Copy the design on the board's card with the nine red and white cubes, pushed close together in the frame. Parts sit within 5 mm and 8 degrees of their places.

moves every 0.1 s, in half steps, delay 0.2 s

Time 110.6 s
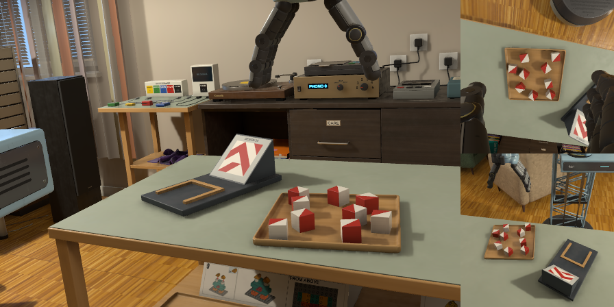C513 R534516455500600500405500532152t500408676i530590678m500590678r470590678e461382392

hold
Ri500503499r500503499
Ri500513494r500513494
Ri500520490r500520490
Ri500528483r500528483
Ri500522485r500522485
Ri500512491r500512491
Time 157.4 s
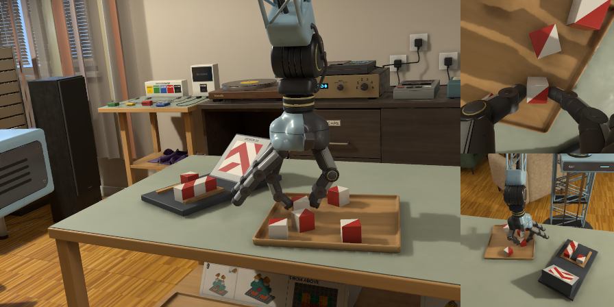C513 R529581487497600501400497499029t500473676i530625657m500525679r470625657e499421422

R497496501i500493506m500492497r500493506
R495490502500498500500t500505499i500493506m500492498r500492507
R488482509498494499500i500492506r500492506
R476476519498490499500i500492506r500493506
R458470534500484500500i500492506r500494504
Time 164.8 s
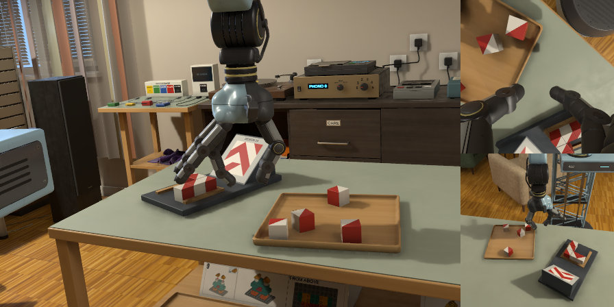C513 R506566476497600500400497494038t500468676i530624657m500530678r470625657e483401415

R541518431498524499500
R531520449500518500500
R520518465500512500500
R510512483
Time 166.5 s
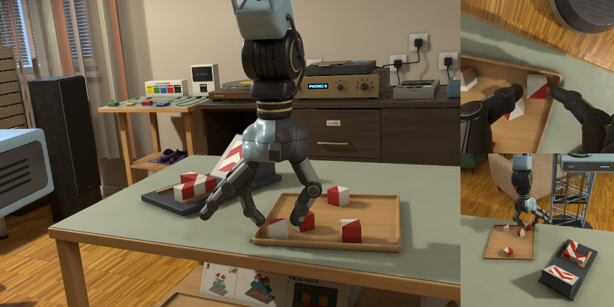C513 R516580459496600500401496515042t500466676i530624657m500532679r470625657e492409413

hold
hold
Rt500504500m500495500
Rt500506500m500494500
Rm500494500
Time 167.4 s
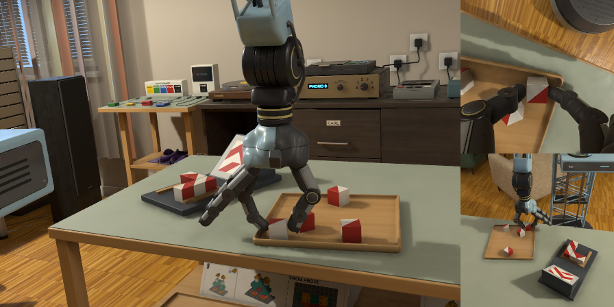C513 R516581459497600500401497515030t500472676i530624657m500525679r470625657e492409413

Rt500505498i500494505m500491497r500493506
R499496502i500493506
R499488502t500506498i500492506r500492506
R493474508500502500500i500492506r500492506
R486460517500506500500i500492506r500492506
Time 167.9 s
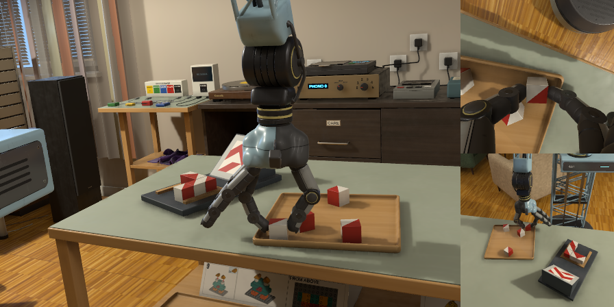C513 R516581459497600500401497515028t500473676i530619662m500524678r470619662e491408413

R472450537500512500500i500492505r500492505
R459450557500516500500i500492505r500492505
R445456577500522500500i500494504r500493504
R435464587500524500500i500493504r500493504
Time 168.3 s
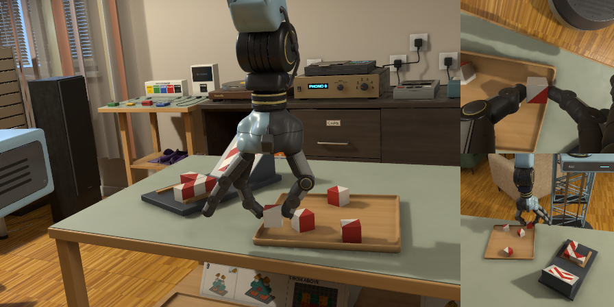C513 R513574462497600500402497519027t500473676i530610668m500524678r470610668e487404412

R429472593500526500500
R428480595500526500500i500497501r500496502
R429486598500528500500i500498501
R429488598502528501500
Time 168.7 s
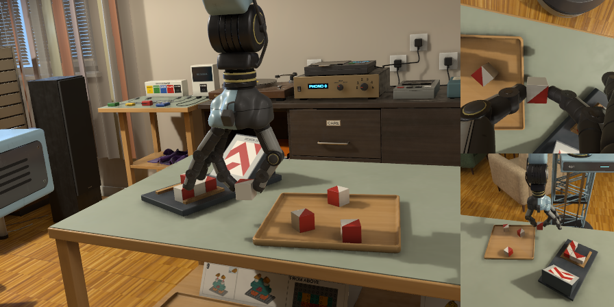C513 R499566481497600501407497537027t500473676i530601673m500524678r470602673e474399425

R427492597502528501500
R427498597502528501500
R426502598500526500500
R426506598500526500500
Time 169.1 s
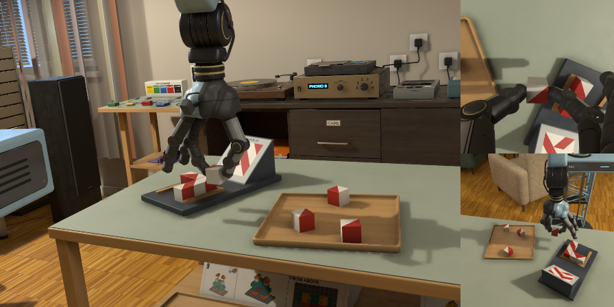C513 R485564501497600502416497554027t500473676i530600674m500524678r470600674e465400438

R432508592500526500500
R438512582502524501500
R451514567502520501500
R463516550500514500500
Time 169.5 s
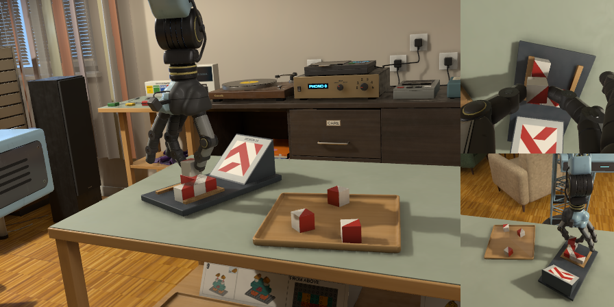C513 R471565520498600502428497569027t500473676i530600674m500524678r470600674e455405452

R477514533500508500500
R487512515
R497504505503502499500
hold
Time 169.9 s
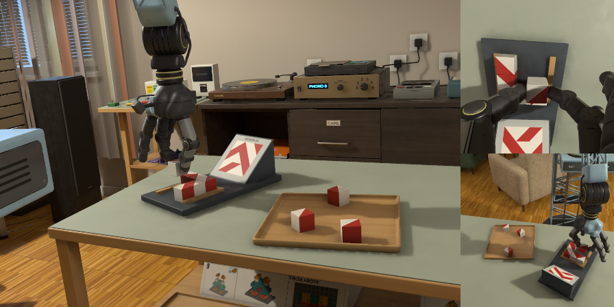C513 R463568530497600502434497575027t500473676i530600674m500524678r470600674e452408458

hold
hold
hold
R500506500
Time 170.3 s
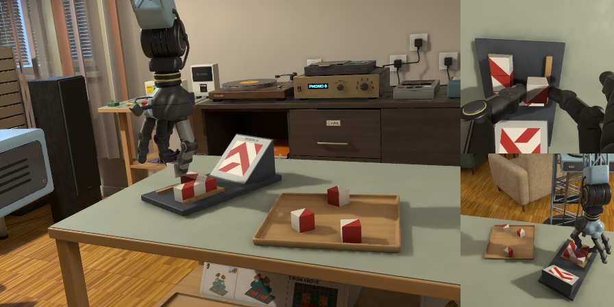C513 R463569530498600503435496576027t500473676i530600674m500524678r470600674e452408458

R499512502
R500520500
R500526500
R501530498
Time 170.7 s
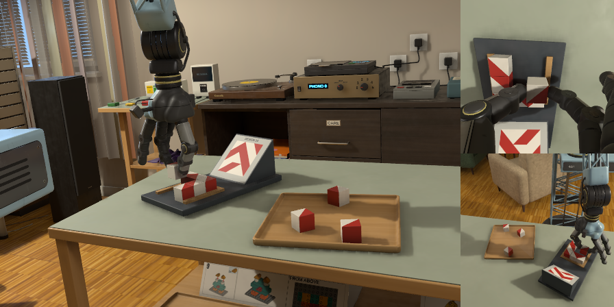C513 R463571530498600503434496575027t500473676i530600674m500524678r470600674e452409459

R500528500
R501522503
R501518503
R503512504
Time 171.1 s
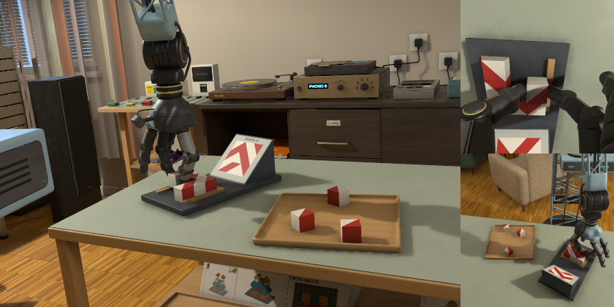C513 R463576530498600503434496575027t500473676i530600674m500524678r470600674e453413462

R501508503
hold
hold
hold
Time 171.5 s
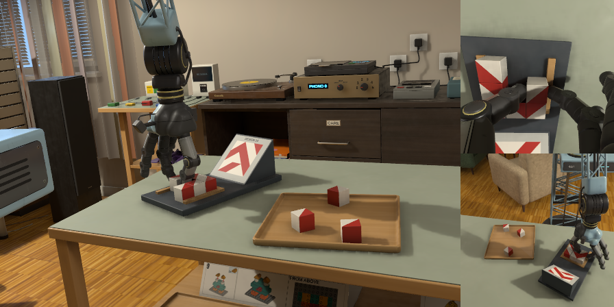C513 R464578531498600503434496575027t500473676i530600674m500524678r470600674e453414463

Rt500503500m500496499
Rt500499500m500499500
Rm500501500
hold
Rt500499500m500501500
Rm500502500
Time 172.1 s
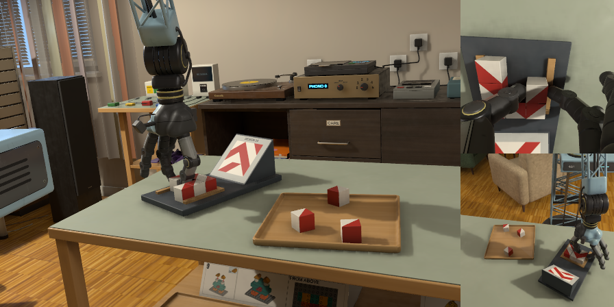C513 R464578531498600503434496575031t500471676i530600674m500525679r470600674e453414463

Rt500496500m500504500
Rm500503500
Ri500503498m500503500r500503498
Rt500500499i500514492r500513492
R500494500t500501500i500516490r500518488
R500484500i500516489r500518488
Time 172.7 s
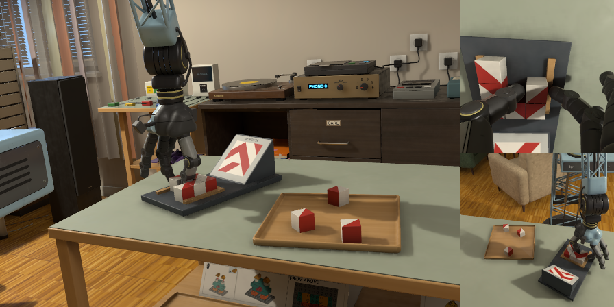C513 R463578531498600503434496575038t500468676i530601673m500529679r470602673e453414463

R504468497500502500500i500512491m500500499r500512491
R512452495500506500500i500509493r500507494
R532444488500516500500r500504497
R554446478500528500500i500502498
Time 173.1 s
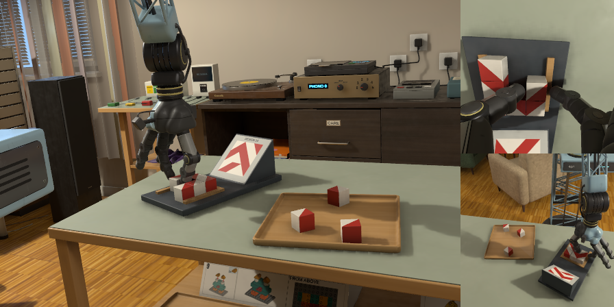C513 R464575531498600503435496576037t500469676i530619662m500529678r470620661e453412462

R575458469499540502500i500501499r500501499
R588470467499546502500i500501499
R593480465499550502500i500503497
R594486463498550499500
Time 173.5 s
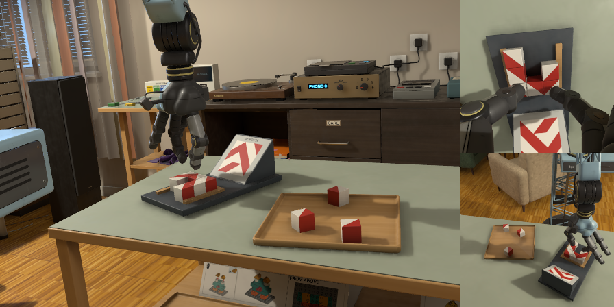C513 R475564526498600503453496588037t500469676i530623659m500529678r470623658e455405453

R592492462498550499500r500503497
R592498462498550499500r500503497
R594500463500550500500r500503497
R595502462501552498500r500503497
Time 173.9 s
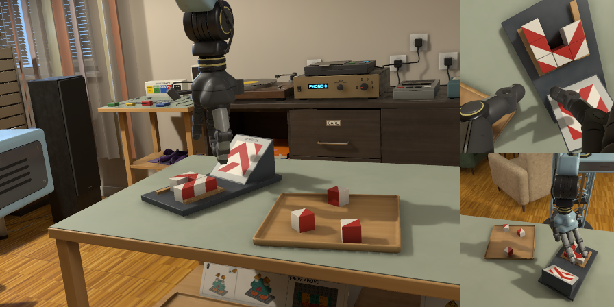C513 R494562519499600503486497599037t500469676i530623659m500529678r470619662e459405450

R595504462501550498500r500506494
R594508463500550500500
R594510463500550500500
R592512462498550499500
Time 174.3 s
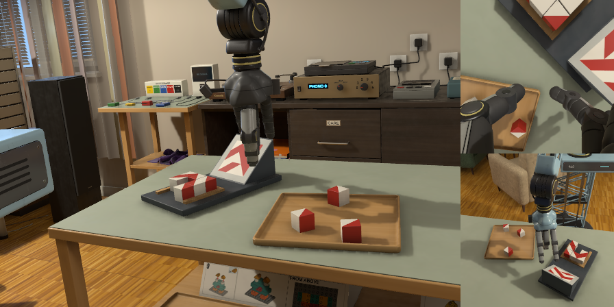C513 R511562512500600504517496598037t500469676i530623659m500529678r470618663e463407448

R592514462498550499500
R591516464501550498500
R588518467501548498500
R578520468501542498500
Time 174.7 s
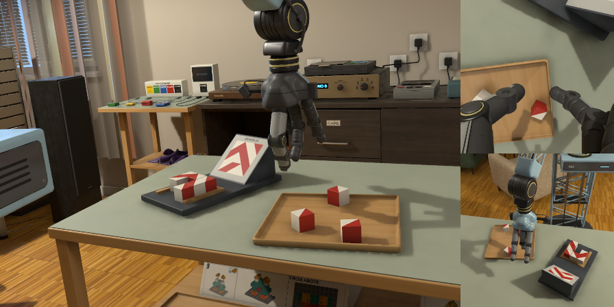C513 R532565504501600503554497584037t500469676i530623659m500529678r470619662e472413449

R567520476500534500500
R550520480500526500500
R533516486499518497500
R516512493
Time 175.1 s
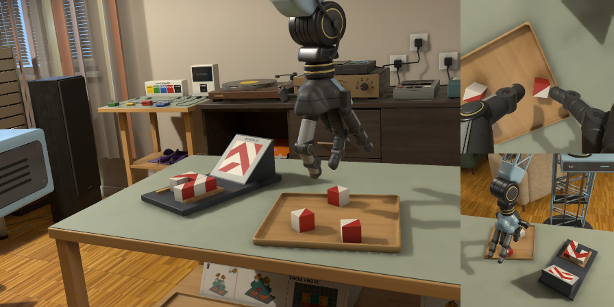C513 R547569498501600503575497566037t500469676i530623659m500529678r470619662e478419450

hold
R501502498500500500500
hold
hold
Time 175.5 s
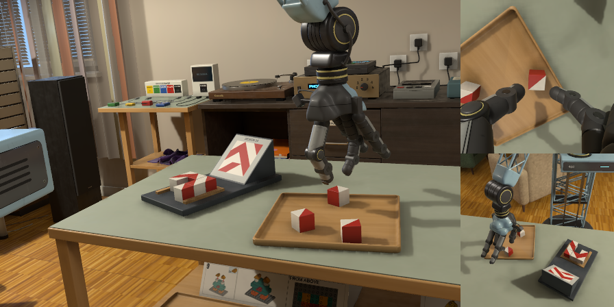C513 R550571496503600502579496562037t500469676i530623659m500529678r470619662e479420450

hold
R502508501t500498500m500502501
R502516501500502500500t500497500
R502528501m500502500
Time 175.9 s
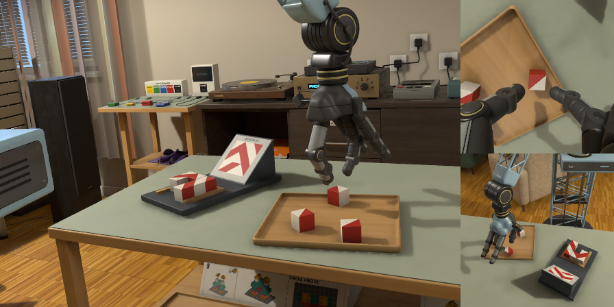C513 R550571496503600502579497561037t500469676i530623659m500530678r470619662e479421450

R500532500
R500536500
R500532500
R500524500
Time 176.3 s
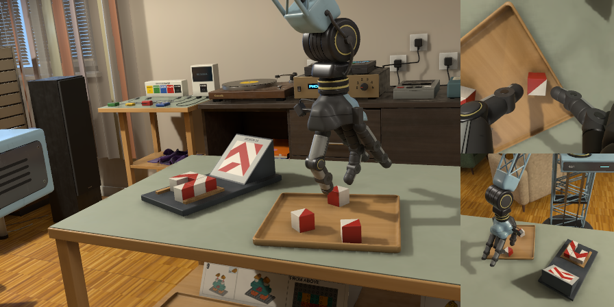C513 R550577496502600502579497561042t500466676i530623659m500531678r470619662e480424452

R500514500
hold
hold
hold
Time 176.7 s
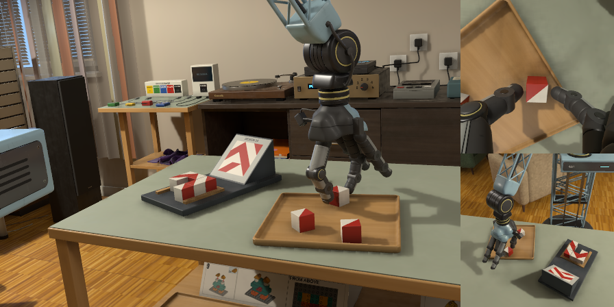C513 R550581496502600502579497561042t500466676i530623659m500531678r470619662e482427453

Rt500502500i500502498m500499500
Rt500506500m500495500
hold
Rt500506500m500495500
Rt500505500m500495500
Rt500505500m500495500
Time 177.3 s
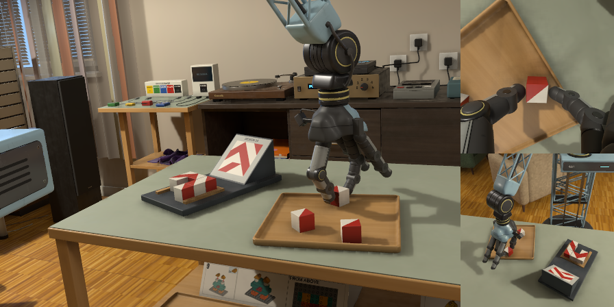C513 R550581496502600502579497561032t500471676i530622660m500527678r470619662e482427453

Rt500501500m500499500
Rt500503498i500502498m500495498r500504496
Rt500505498i500497502m500493497r500500499
R497494501i500494505r500497502
R492484502501496498500t500506499i500494505m500493498r500496503
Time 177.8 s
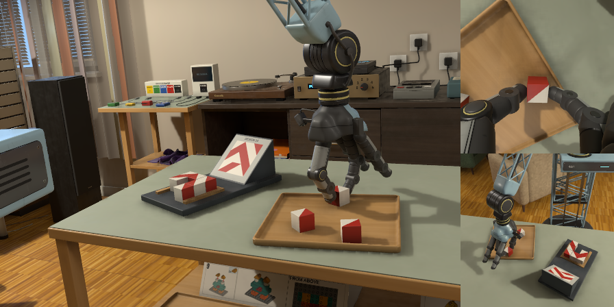C513 R550581496502600502579497561028t500473676i530620661m500525678r470617663e482427453

R480472507501490498500i500497502r500498501
R465464510500482500500i500497502
R443462516499472502500r500502499
R428462522500464500500i500496503m500492498r500503498
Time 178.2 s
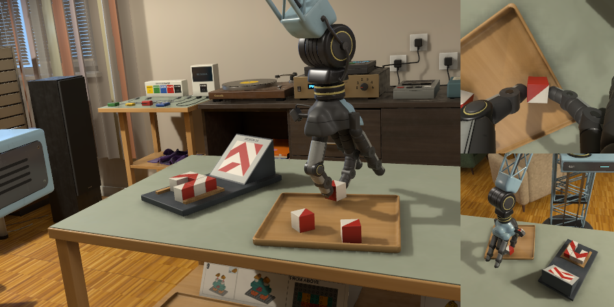C513 R547577498503600503575496566028t500474676i530612667m500525678r470608670e479422452

R413466524500456500500
R406470528500454500500
R404474528499452502500i500501499
R401478529499450502500
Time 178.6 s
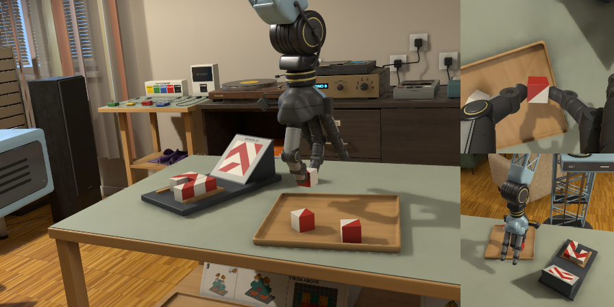C513 R530570502502600504554496584028t500474676i530609670m500525678r470609670e472413449

R400480531499450502500
R403482530500450500500
R403486530500452500500
R401488529499450502500
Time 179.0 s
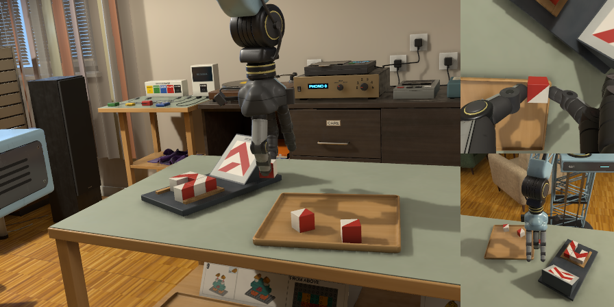C513 R511566508501600504522496597028t500474676i530607671m500525678r470609670e464407448

R401490529499450502500
R401490529500450500500
R398494530500450500500
R400498531499450502500
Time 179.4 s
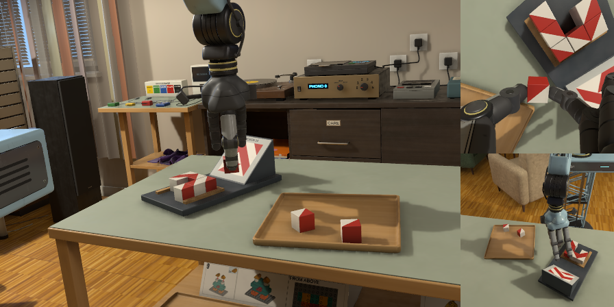C513 R491563514500600504487496599028t500474676i530607671m500525678r470609670e457403448

R401502529499450502500
R404504528501452503500
R409508527502456501500
R424514524500462500500
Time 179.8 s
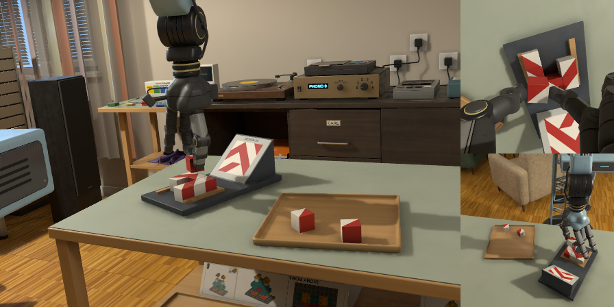C513 R471564520498600503454496589028t500474676i530607671m500525678r470609670e452402451

R442520518500470500500
R459524511499480502500
R479520504501490503500
R492512502
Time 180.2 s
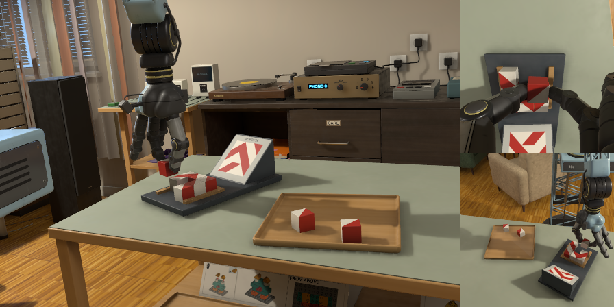C513 R458567524498600503435497576028t500474676i530607671m500525678r470609670e449404455

hold
R500500500500500500500
hold
hold
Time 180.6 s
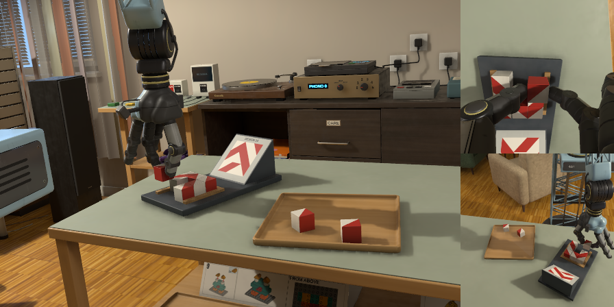C513 R457569525497600503434496575028t500474676i530607671m500525678r470609670e450405456

hold
R503504499
R504512497
R504520497
R501526498
R500530500
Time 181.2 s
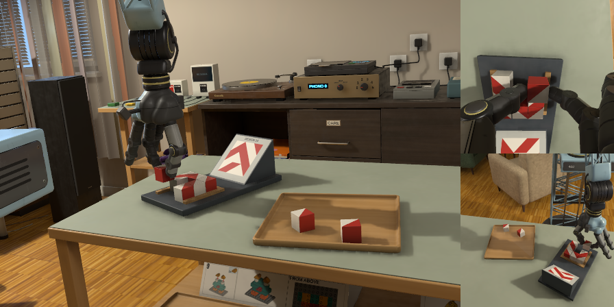C513 R458570524497600503434496575028t500474676i530607671m500525678r470609670e450407457

R499528502
R501522503
R501518503
R501512503
